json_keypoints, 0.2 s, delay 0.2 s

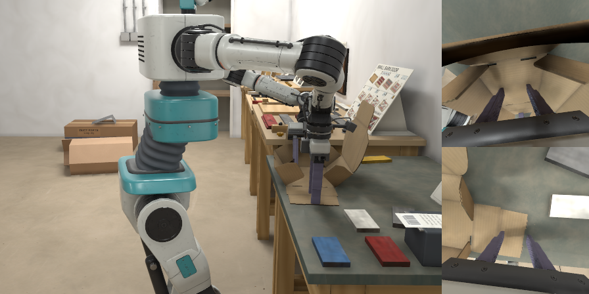R 369 -232 803, 1 6 -100, -36 -93 -6, 60. L 463 9 799, -23 -58 -78, 93 -37 0, 60. Base. Camera -199 -1328 1225, 26 94 -23, 96 -26 0
{"right": {"points": [367.7, -239.1, 923.2, 383.5, -194.6, 805.8, 354.9, -269.6, 801.0]}, "left": {"points": [490.6, 78.5, 893.2, 500.2, -5.9, 799.4, 425.6, 23.9, 799.4]}, "base": [0.0, 0.0, 0.000]}

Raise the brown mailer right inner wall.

{"right": {"points": [373.8, -226.4, 912.3, 389.7, -182.1, 794.8, 361.2, -257.2, 790.2]}, "left": {"points": [489.2, 76.7, 880.5, 499.1, -6.3, 785.4, 424.4, 23.5, 785.7]}}
